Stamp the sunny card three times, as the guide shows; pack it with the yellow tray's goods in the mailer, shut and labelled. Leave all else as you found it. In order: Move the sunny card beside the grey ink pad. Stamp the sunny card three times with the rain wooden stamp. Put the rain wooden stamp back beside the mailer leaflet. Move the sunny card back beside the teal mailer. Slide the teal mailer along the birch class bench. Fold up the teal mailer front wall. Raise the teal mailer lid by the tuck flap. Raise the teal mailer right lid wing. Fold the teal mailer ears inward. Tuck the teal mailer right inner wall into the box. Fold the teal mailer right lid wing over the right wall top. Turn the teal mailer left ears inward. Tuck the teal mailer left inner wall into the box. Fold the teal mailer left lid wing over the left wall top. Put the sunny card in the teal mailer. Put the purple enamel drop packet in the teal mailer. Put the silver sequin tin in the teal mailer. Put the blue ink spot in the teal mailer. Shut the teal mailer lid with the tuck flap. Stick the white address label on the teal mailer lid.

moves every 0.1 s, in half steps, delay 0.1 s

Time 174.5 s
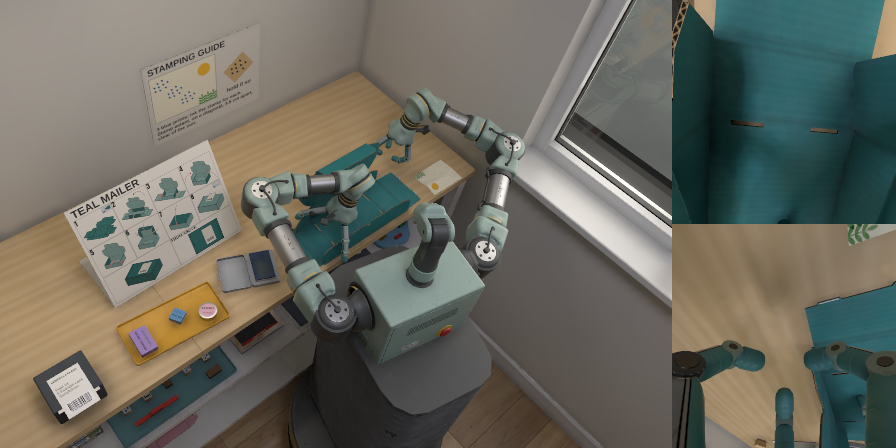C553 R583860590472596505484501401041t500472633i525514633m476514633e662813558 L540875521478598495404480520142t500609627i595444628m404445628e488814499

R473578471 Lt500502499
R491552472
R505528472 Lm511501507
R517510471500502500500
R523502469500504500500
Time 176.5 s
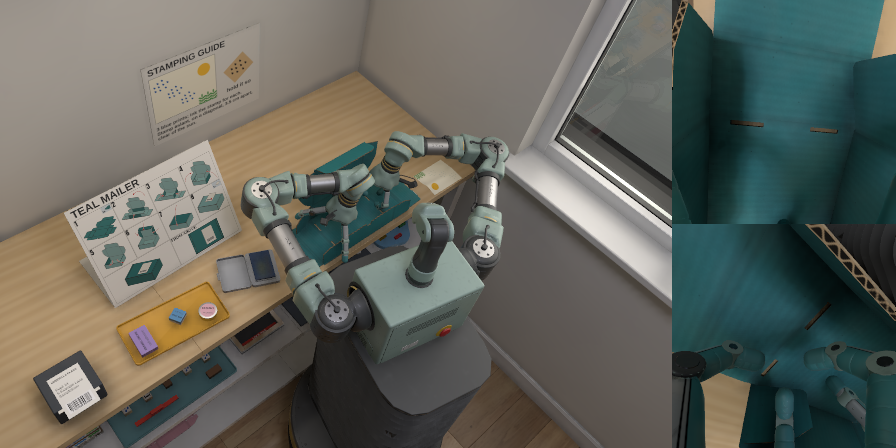C553 R574873556481598498434486427040t500472633i525514633m476515633e654822561 L540875522479598495404480520142t500609627i598443626m405445628e488814499

R551502526516464507500 Li498501502
R547502538520460507500m499500500 Li498501502
R542502547520458505500
R532500557520458505500m499499500 Li499500501
R526496563518462505500m500499500 Li498501501
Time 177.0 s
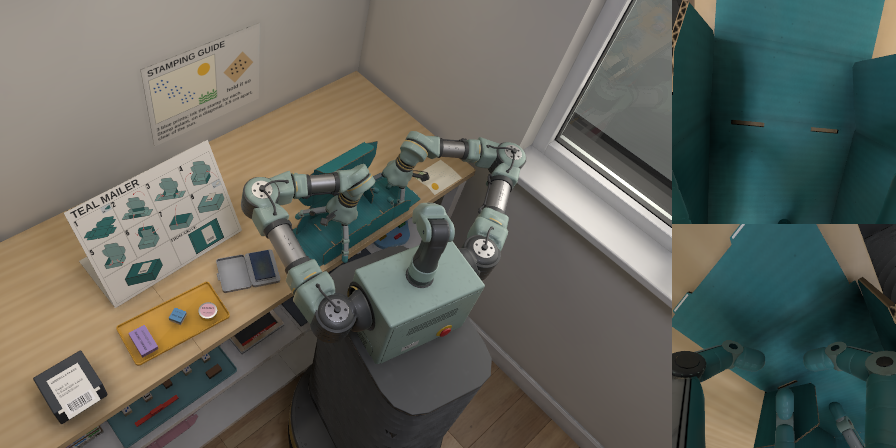C553 R583874563476597505457494410041t500472633i524514633m476515633e666823557 L540875521478598495404480520142t500609627i597444627m404445628e488814499

R534484553512472504500 Lt500501499i498501502
R547470536506480500500
R554462510500482498500
R554462492496478496500 Lm511501507
R551464478494476494500
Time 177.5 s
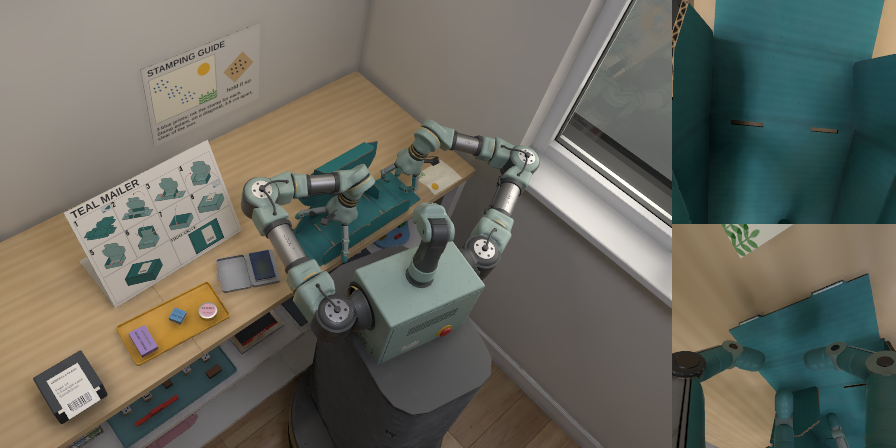C553 R592869572473596505476499403040t500472633i525514633m476514633e675822553 L540875521478598495404480520142t500609627i596445628m404445628e488814499

R551466474494474494500
R549474466494474494500
R547482458494472496500 Lm512501508
R544490452492472496500e531490477 Li498501502
R544492448492472496500
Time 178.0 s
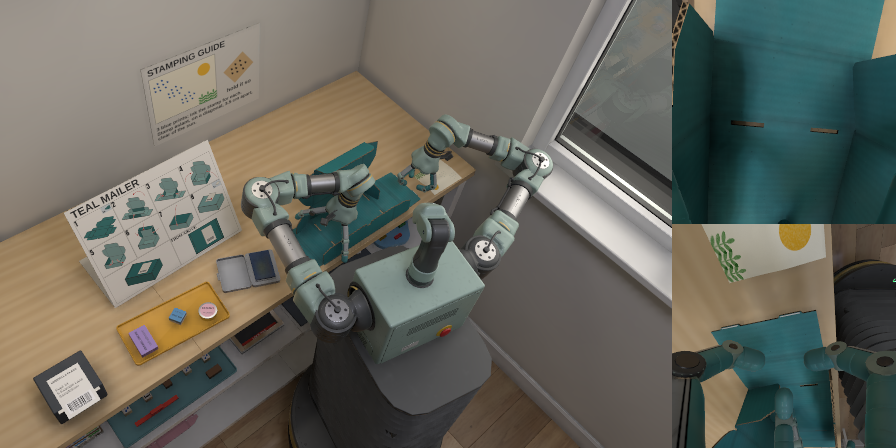C553 R605864564477597495498494400040t500472633i525514633m476514633e684818547 L540875521478597495404480520142t500609627i596445628m404445628e488814499

R546506436490468496500
R543522426490464496500
R524544435492472496500
R501556460496484498500
R480548489 Lm513502508
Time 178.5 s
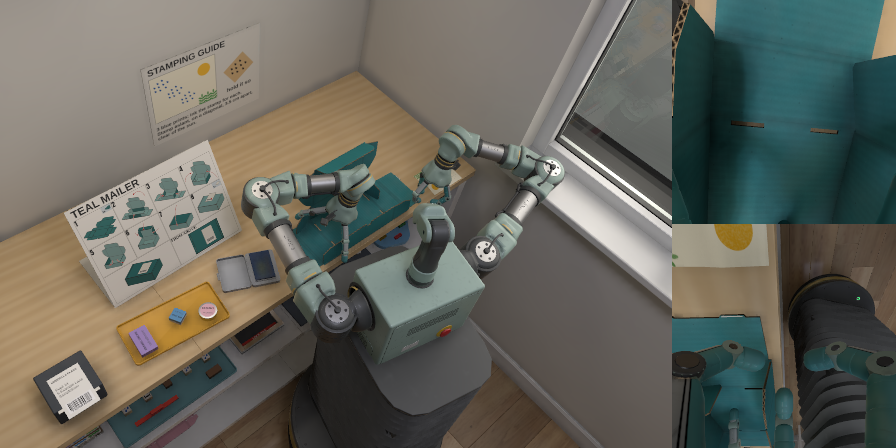C553 R612868552481597485518489402040t500472633i525514633m476514633e691820543 L540875521478597495404480520142t500609627i596445629m404445628e488814499

R472530507
R473512519 Lt500502498
R473502525 Lm513501508
R467498527
R459498527
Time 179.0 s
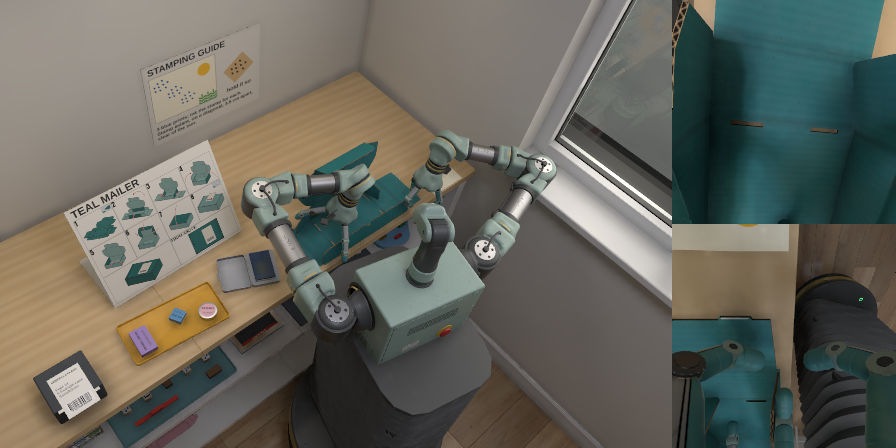C553 R606874555482597484519488403040t500472633i525514633m476514633e685822547 L540875521478597495404480520142t500609627i596445629m404445628e488814499

R451498520
R446498512 Lm513502508
R442498502m495499501 Li499500500
R440500494m490497503 Li501500499
R441500484m486497504 Lt500503497
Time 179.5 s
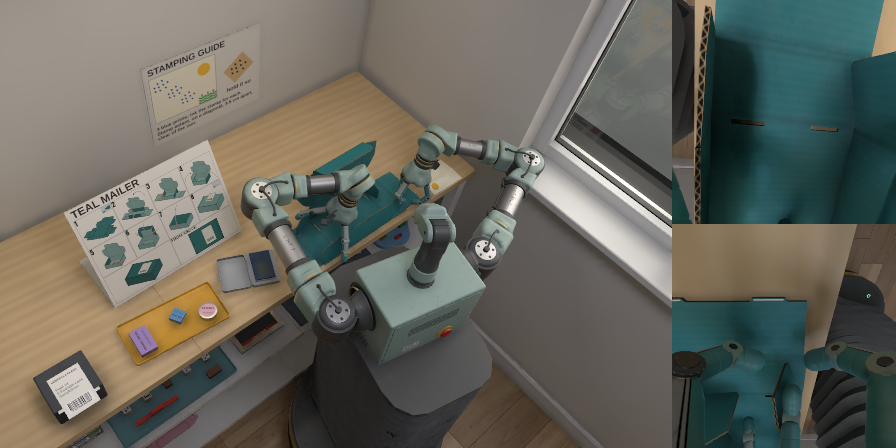C553 R598874557481597484520488403036t500472633i525514633m488517629e678821552 L540875521479598496404480519142t500608628i594446630m404446629e487814498

R445500474m482496506
R453502464m478496506 Li501499499m513498507
R458502457m475496507
R468504455m473496507 Lm514497507
R477504459m471496507 Lm514496507
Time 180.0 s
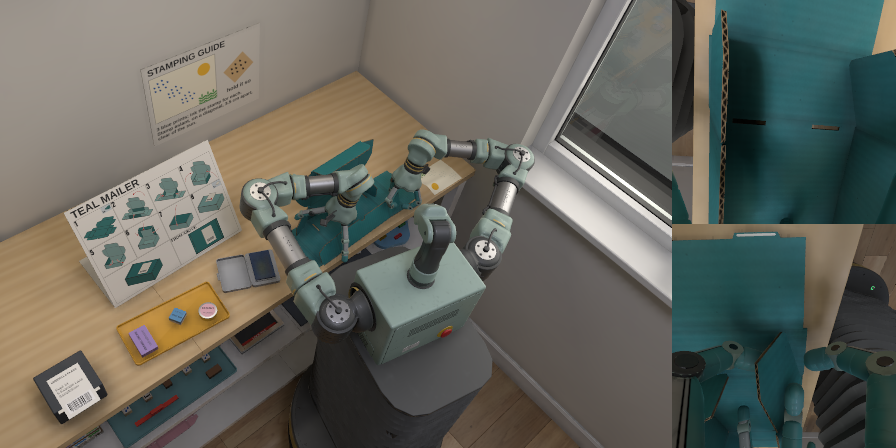C553 R590873550480597484521488403035t500472633i525514633m489517628e671821555 L540875521479598497404480517142t500608628i596445629m404448629e486814498

R484504487m471495507e484492507 Lt500504496m514495507
R489502518m470494507
R498502542m472493506 Lm514494506
R508502552m475490505 Lm515494507
R520502549m477488504
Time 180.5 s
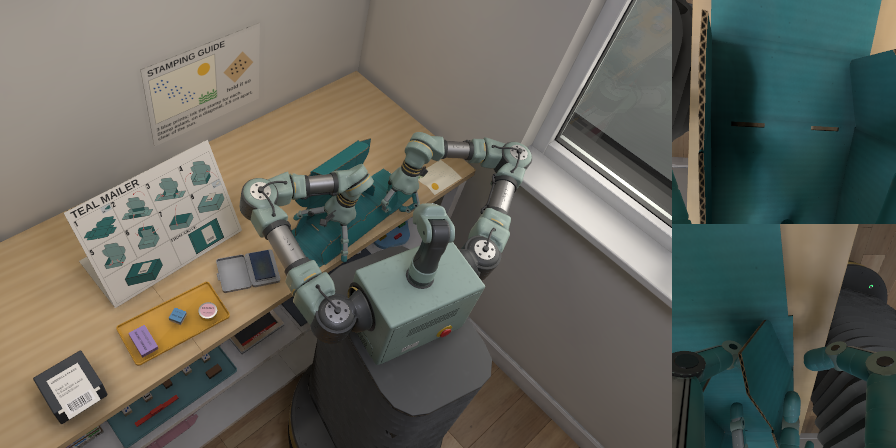C553 R589873549481597483521487403045t500472633i525514633m474523633e669821556 L539875522478598495403479516142t500608628i596445628m403448628e487814498

R531500541m486488501 Lt500505495m516494507
R543498528t500502499i498499499m499494501 Lm516493507
R547498520t500506498i492495496m519494497
R536500513t500510495i487492492m534491490
Ri487492492m537490488 Lm516498509
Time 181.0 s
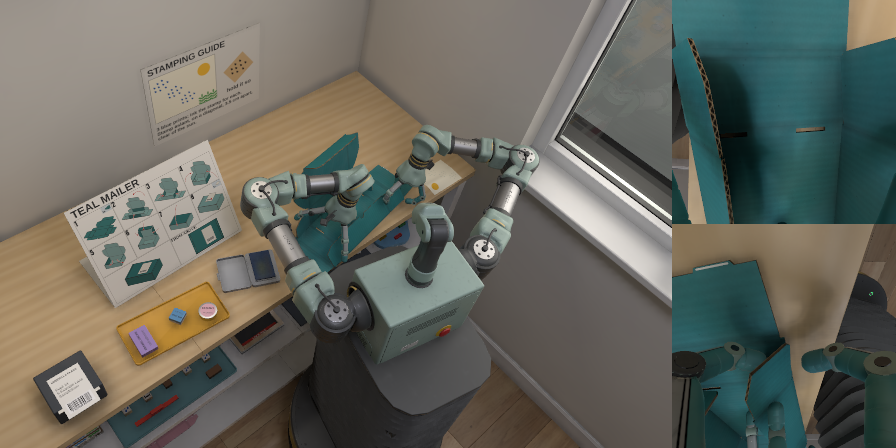C553 R595873557481597484521488403052t500475632i521512631m451519638e675821553 L540876522478597495404479518142t500608628i596445628m404440626e488814499

Rt500504498i496497498m520492494 Lt500503497m517499510
Rt500505501i497498502m505496498 Lm518500510
Rt500502502i502501505m497501502 Lm518501511
Rt500501502i502502504m496501502 Lm518502511
Rt500501501i502501502 Lt500504496m518503511
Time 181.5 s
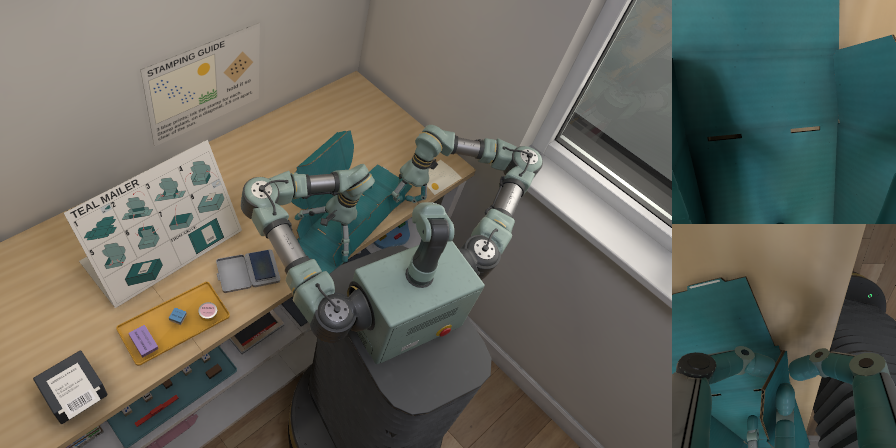C553 R597874558481597484519488403020t500482631i513507630m483511629e677821552 L540875522478597495404479518142t500608628i596445628m404440626e488814499

Rt500500501i502501502 L499518486482504511500
Rt500495501i506503502m495502502 L501518484482500511500i500501500m518504511
R498496496502494500500t500490502i510506502m493503503 L503518484482496511500m518505511
R496494496508480500500t500488502i511506501m493503502 L505518482482494513500t500505495m518505511
R494490496512468498500t500491500m495502501 L505520482482492513500m517506511
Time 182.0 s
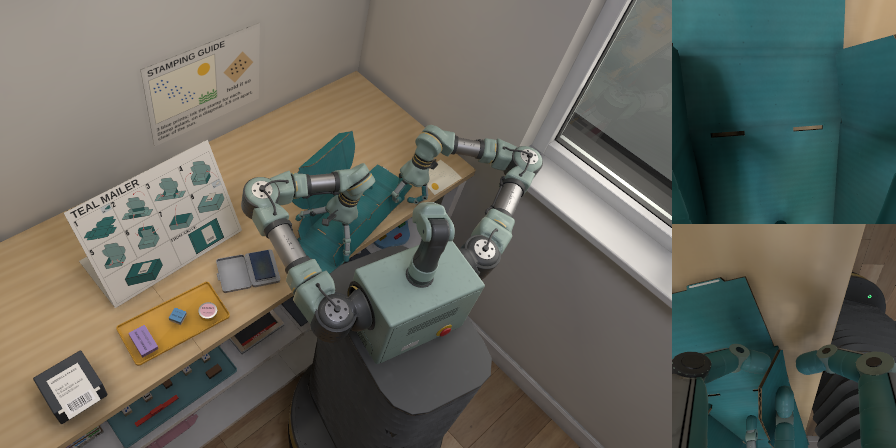C553 R597874557482597485521489403034t500475633i520511632m478513632e677821552 L541875522479598494403480515142t500608628i595446629m406441628e488814499

R492490494516462497500t500496499 L505520482482492513500i501499499
R490490494516462495500 L503522482482492511500i501498499m516506511
R490490494516460497500 L503520482482492511500m516507511
R490490496514460496500t500501500 L503520484482490511500t500505494i500498499m515507510
R492490496512460496500 L503520484482490511500m515508511
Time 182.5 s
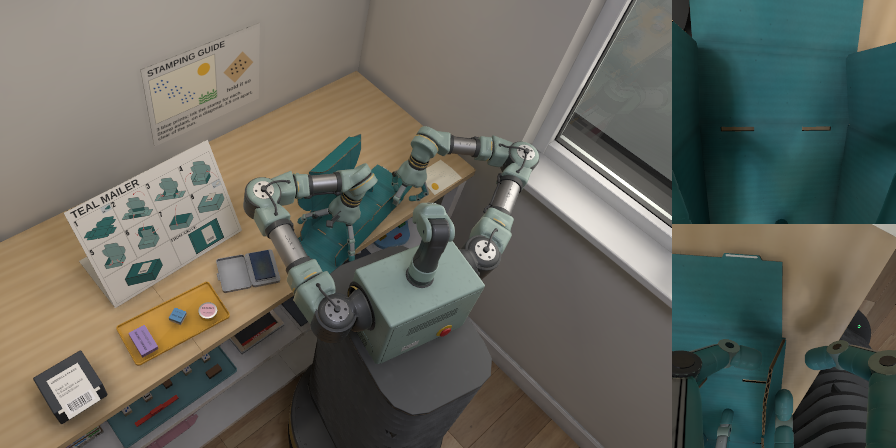C553 R596872557487599491547498412044t500469632i526515633m474515633e674818554 L543875520480598492402480508142t500608628i597445627m406442628e489815500

R492490494512460496500 L503520484482488511500t500506494m514508511
R492490494512460496500 L503522484482488511500i500499500m514509510e525520517
R492490494514460494500 L501520486482488511500m513509510
R492490494512460494500 Lt500506494
R492492496510468494500 L496522488m513509510
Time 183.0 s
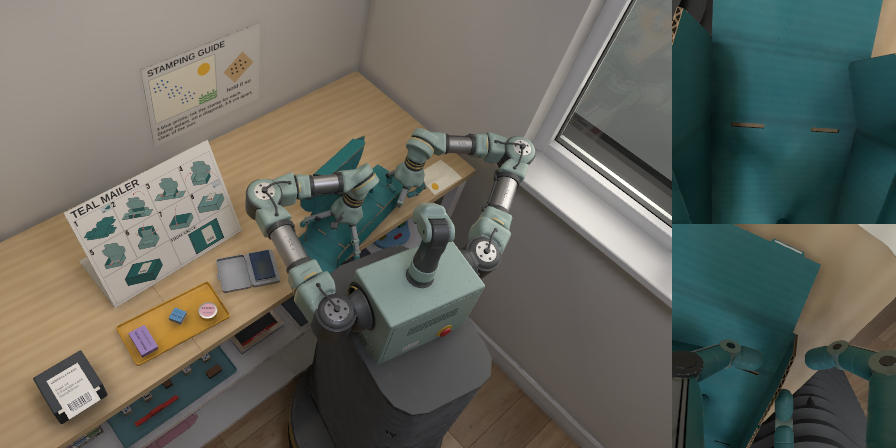C553 R595870556493600497572504430044t500470632i526515633m474515633e670814555 L545875519481598490402481502142t500608627i597444627m406444629e490817501

hold
Lt500506493i497501502
Lm513509510
Li497501502
L494520490
Rt500506500i496498500m504498500 Lt500507493m512509510
R500500494 Li501499499
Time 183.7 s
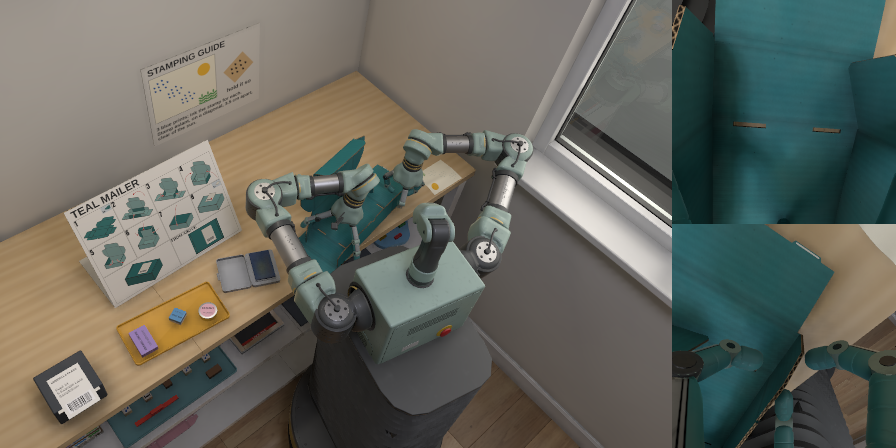C553 R594870556495600500579504439044t500470632i526515633m474515633e667812555 L545875519481598491402481501142t500608627i594446630m405445629e490818501

R500502490i496498500m504498500 Lt500508493
Rt500503500i496498500m504497500 Li502499498
Rt500503500i496498500m504497500
Ri496498500m504497500
Rt500503500i496498500m504498500 Li502498498m512508510
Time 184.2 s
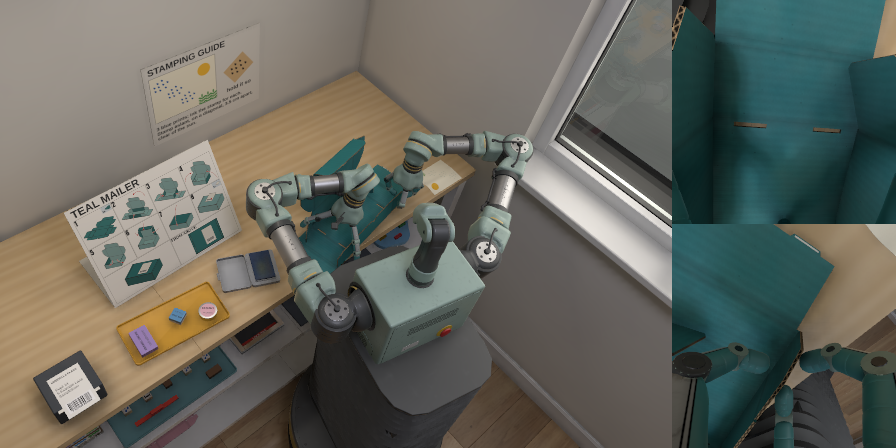C553 R594870555495600500579504439031t500477632i521512633m480512633e667812555 L545875519481598490402481502142t500610627i594446630m405445629e490818501

R498498498t500503500i496498500m505498500 Lt500506494
Rt500503500i496498500m505498500 Li502498498
Rt500504500i496498500m504498500 Li501499499
Rt500504500i496498500m504497500 Lt500505494
Rt500504500i496497500m504497500
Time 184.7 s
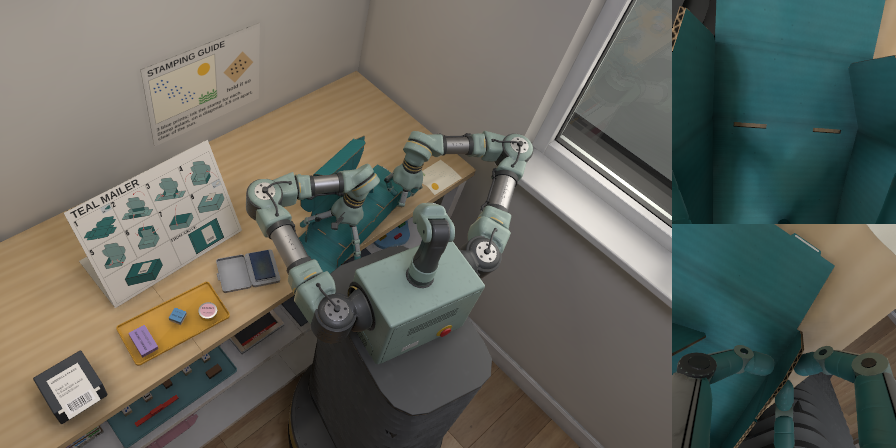C553 R594870555495600500579504439019t500482633i515509633m486508633e667812556 L545875519481598490402481502142t500610627i597444627m404445628e490818501

Rt500504500i496497500m504497500
Rt500504500i496497500m505497500 Lt500505494i499501501
Rt500504500i495498500m505497500
Rt500505500i495498500m505497500
Rt500499500i495498500m505497499 Lt500506494
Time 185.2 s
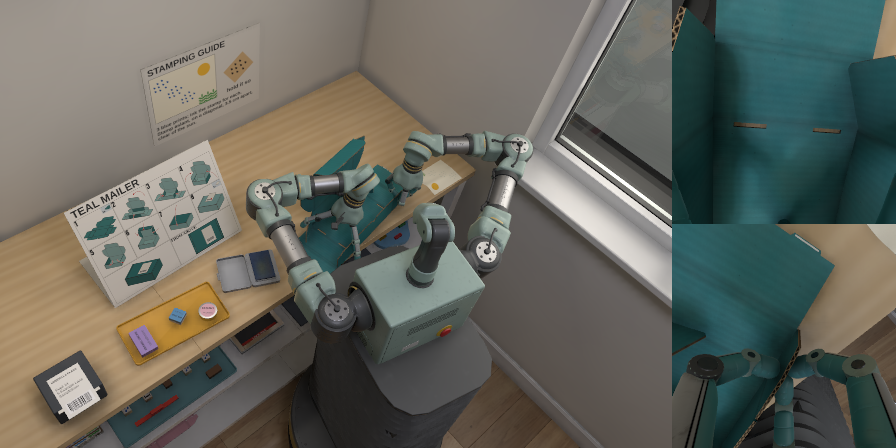C553 R594870555495600500579504439007t500488633i510505633m491505633e667812556 L545875519481598490402481502142t500608627i596445628m404445628e490818501

Ri498498500 Li499500500
Rt500508494i490494491m511493490
Rt500517488i482490481m519489480
Rt500521484i477487474m523486473 Lt500506494
Ri478487476 Li503498497
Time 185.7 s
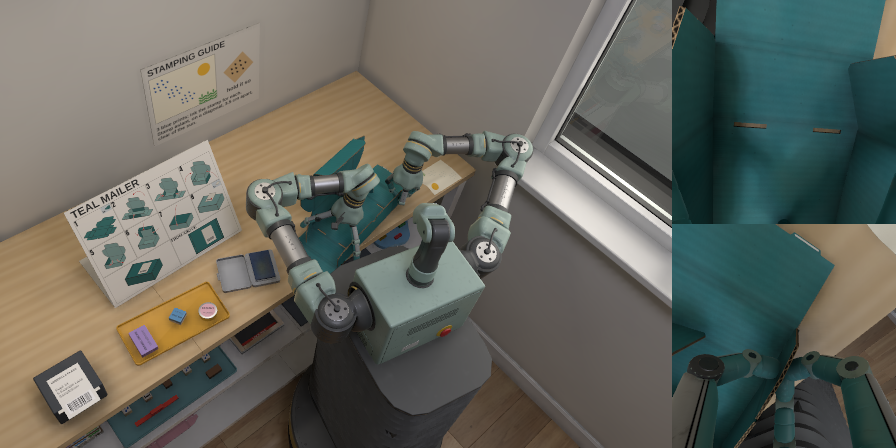C553 R594870555495600500579504439001t500489632i506504632m495504633e667812556 L545875519481598490402481501142t500609627i593446630m404445628e490818501

hold
R496498500500494502500 Lt500506494i504498497
R494498502502486502500 Li504498497
R492498504502476504500
R488498506502466504500
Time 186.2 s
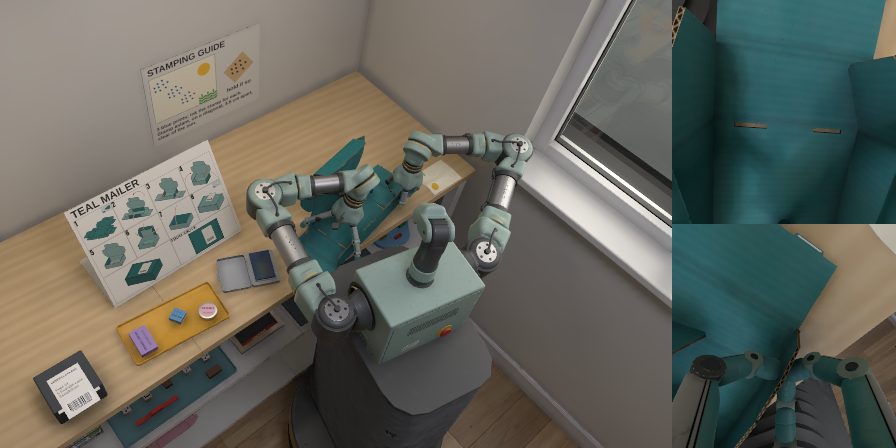C553 R594870555494600500582504443000t500490632i506504632m495505632e667812556 L545875519481598490402481501142t500609627i598444626m404445628e490818501

R486498506502458506500 Li498501502m513507511
R484498507504454506500 Li497501503
R484498507504454508500 Li496502504
R482498505506454506500 Li496501503m514508511
R482498505506454506500 Li496502504
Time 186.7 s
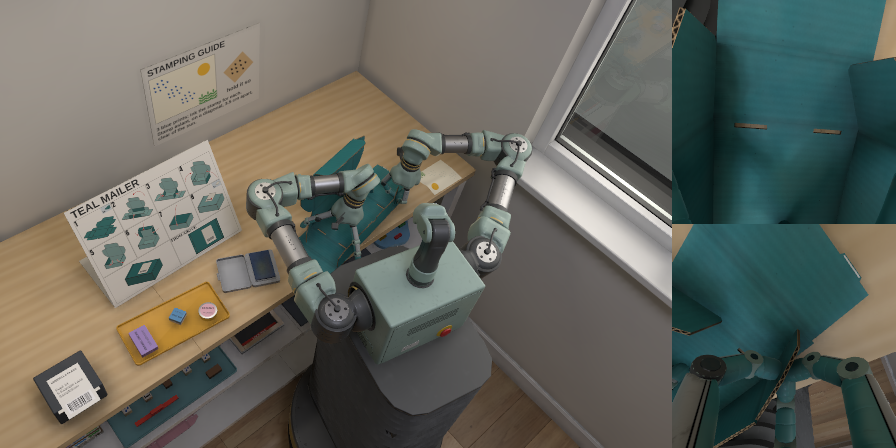C553 R591871556491600499595509471000t500490632i506505632m495505632e666812556 L545875519481598490402481501142t500609627i598444627m403445627e490818501

R482498503506454506500 Li497501503m515508512
R482498503504456508500e496496500 Li498501502
R482498501504456508500
R486498501504464506500 Lt500505495
Lm515508512
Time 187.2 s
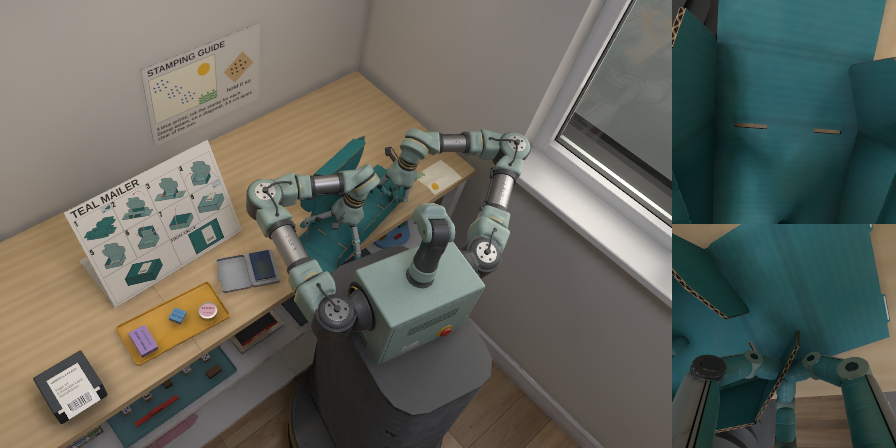C553 R587871557487599499599513505000t500490632i506505632m495505632e665811556 L545875519481598490402481501142t500609627i596445628m404445628e490818501

hold
hold
R496496500502498504500t500518485i478486475 Lm516508512
R492498498502486504500
R486498499504470506500
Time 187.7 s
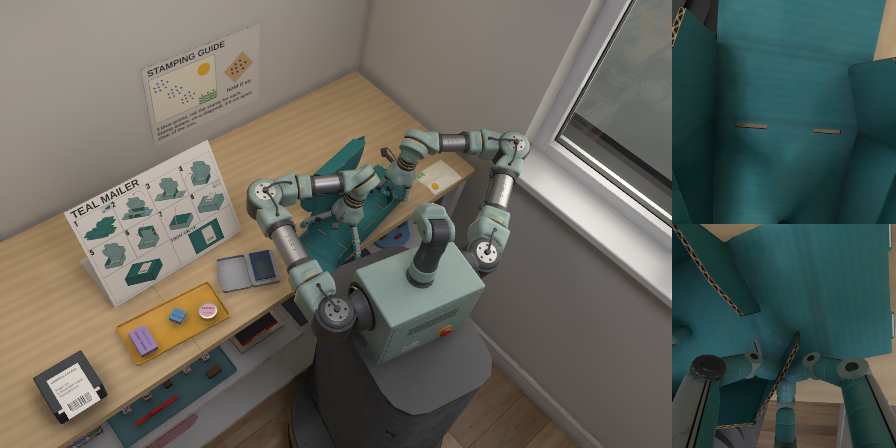C553 R587871557486599499598514512000t500490632i506505632m495505632e665811556 L545875519480598490402480501142t500609627i595445628m404444628e490818501

R482498497506460506500 Lt500505495i498501502
R482498497508456508500
R482498495508454508500
R482496495508454506500 Lt500504495i498501502m516509512
R482496493508454504500
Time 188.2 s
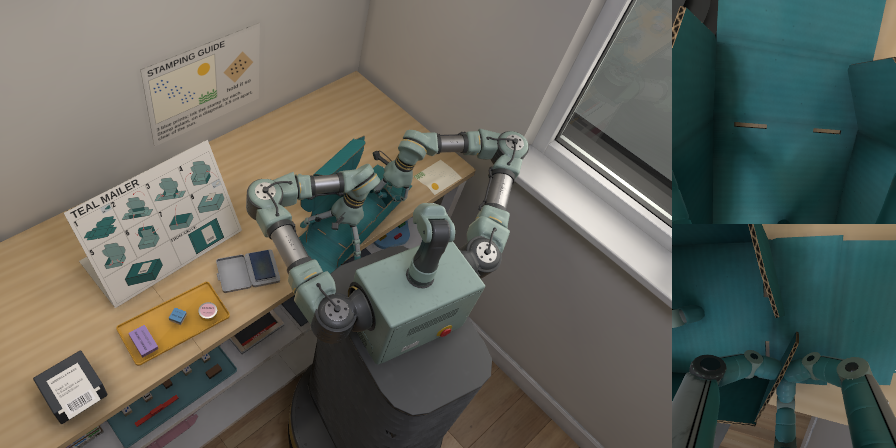C553 R584871556483599499589516542001t500489633i506505632m495505632e664811557 L545875519480598490402480501142t500609627i595445629m404444628e490818501

R484496493508456504500
R484496491508456504500
R484496491508454506500 Lt500505495
R486496489508454504500
R486496489508454504500
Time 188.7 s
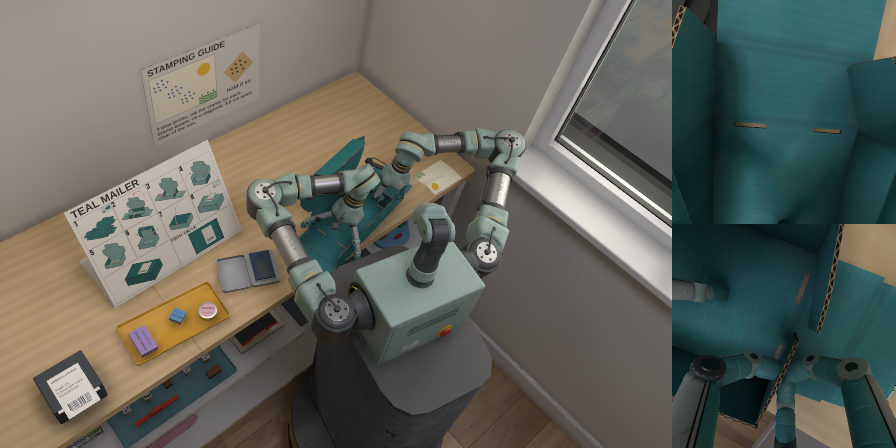C553 R581871554482598499570514570000t500489633i505504632m495505632e661810557 L545875519481598490402481501142t500608628i595445629m404445628e490818501

R488496488508458504500
R488496488508458504500
R490496488508460504500 L492522492482498511500i498501501
R490496486508460504500
R490496486506464504500
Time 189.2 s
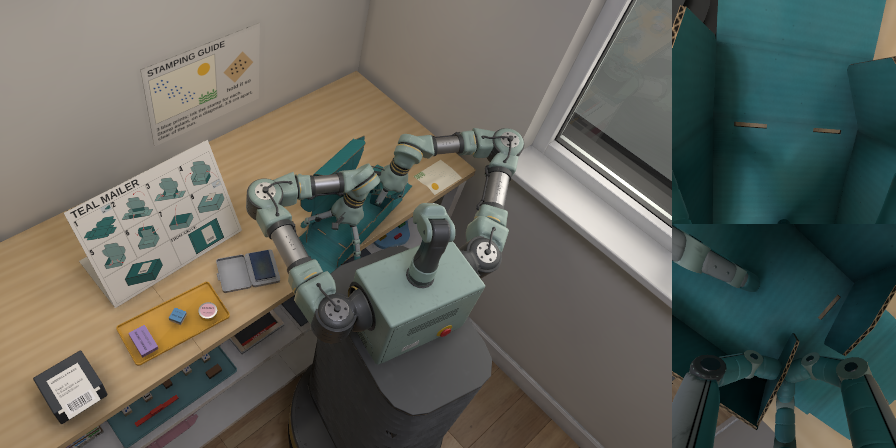C553 R579871552480598499541509591000t500490633i505504632m495505632e660809558 L545875519480598490402480501142t500608628i593447631m404445628e490818501

R492496488506470502500 Li501499499m516509512
R494496492504482502500 Li503498498
Li503497497
R498496502496510502500t500518486i479486476 Li502498498
R500496508494526500500 Li501499499
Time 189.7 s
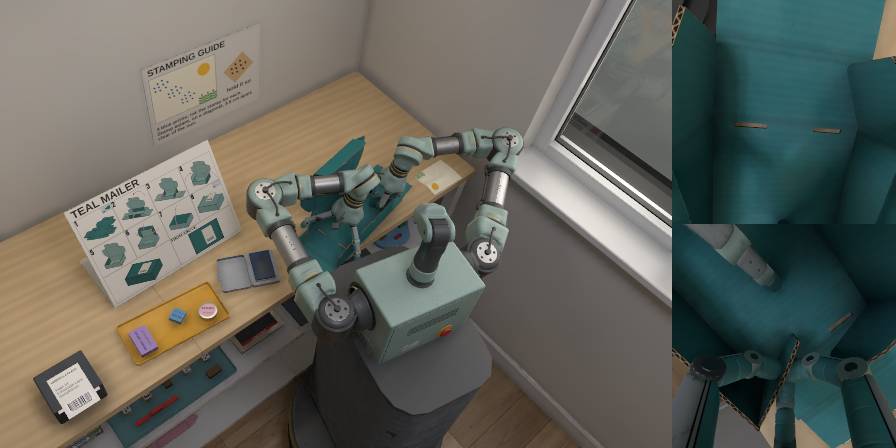C553 R578871551480598499528506596000t500490633i505504632m495505632e659809558 L545875519480598490402480501142t500608628i595445629m404445628e490818501

R502496512490540500500e506500498
R504496512490546498500 Lt500506495m516510512
R504496514490546498500
R506496512490546498500
R506496512492546498500 Lt500504495
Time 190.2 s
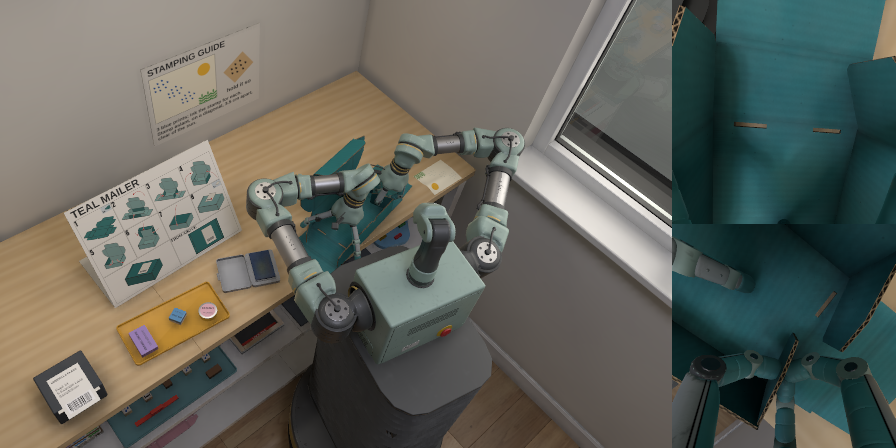C553 R579871553481598499553512584000t500489633i505504632m495504632e660809557 L545875519480598490402480501142t500609627i596444628m404445628e490818501

R508496512492548498500
R510496512490548498500 Lt500504496i499500501
R510496510490548498500
R512496510490548498500
R512496508492546498500
